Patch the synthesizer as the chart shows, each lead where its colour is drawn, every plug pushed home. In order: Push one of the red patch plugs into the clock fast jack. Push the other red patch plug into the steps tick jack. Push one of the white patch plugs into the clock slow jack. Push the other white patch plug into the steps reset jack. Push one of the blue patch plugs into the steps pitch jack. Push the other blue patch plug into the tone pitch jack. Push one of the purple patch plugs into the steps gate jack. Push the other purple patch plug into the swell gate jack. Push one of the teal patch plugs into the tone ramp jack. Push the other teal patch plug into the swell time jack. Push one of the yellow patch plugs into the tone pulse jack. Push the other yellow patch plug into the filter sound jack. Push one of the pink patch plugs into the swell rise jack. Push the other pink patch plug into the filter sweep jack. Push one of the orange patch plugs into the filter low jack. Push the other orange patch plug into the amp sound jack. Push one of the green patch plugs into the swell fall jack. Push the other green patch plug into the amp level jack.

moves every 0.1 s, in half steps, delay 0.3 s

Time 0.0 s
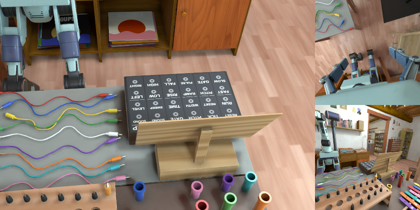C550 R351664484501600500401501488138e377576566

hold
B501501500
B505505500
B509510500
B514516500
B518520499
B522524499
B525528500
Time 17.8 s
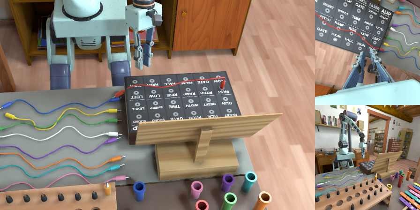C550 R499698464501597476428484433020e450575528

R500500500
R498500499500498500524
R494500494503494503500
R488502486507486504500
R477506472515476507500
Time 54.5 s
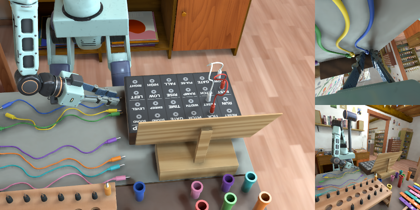C550 R475728452581552527469500595021e429611464

hold
hold
hold
hold
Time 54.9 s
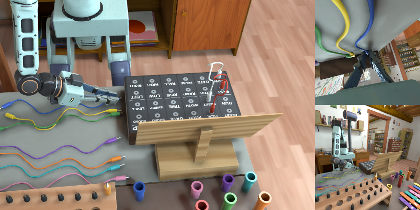C550 R475729452581552527469500595011e429611464

R500498500
R500490500
R500474500
R500458500
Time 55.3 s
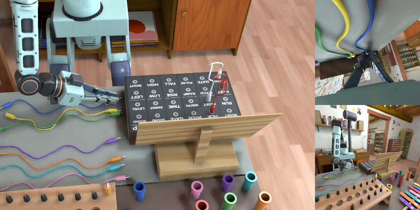C550 R475729452581552527469500595011e429611464

R503442499494496505500
R506432500488492511500
R512428502481486519500
R520430504472478529500
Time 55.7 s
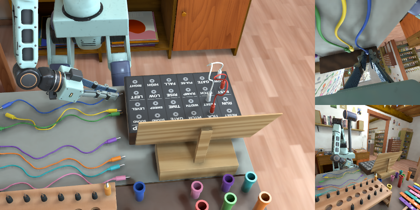C550 R475722452580553527468500595011e430607468

R532432506466472535500
R542438507462468536500
R553446510462466536500
R569452513462462534500
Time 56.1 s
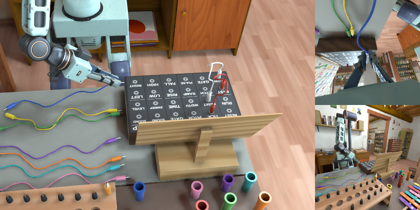C550 R478707453566571525455510589011e439590485

R583460515463460530500
R591470516467460525500
R600480516471460520500
R604490516472460516500
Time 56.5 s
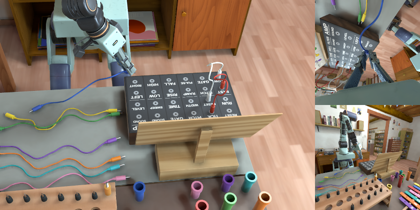C550 R491696456537591515430517569011e448578510

R602500515473460513500
R603508513474460509500
R602516509472458508500
R599524506468458509500
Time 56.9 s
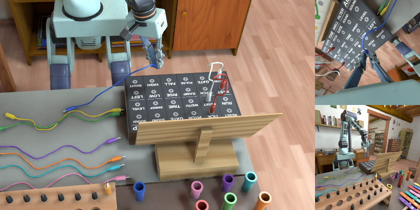C550 R512692459520598502410517540011e453577518

R593530504462458509500
R584534499455460509500
R567534494453464509500
R553534491455468509500
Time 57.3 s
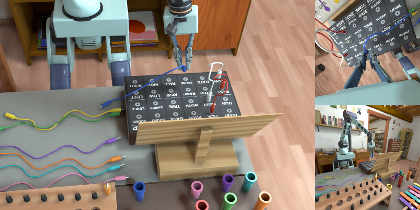C550 R534696461514598485401515505011e463579514

R536526492464476508500
R519518493475486505500
R506510494486494504500
hold
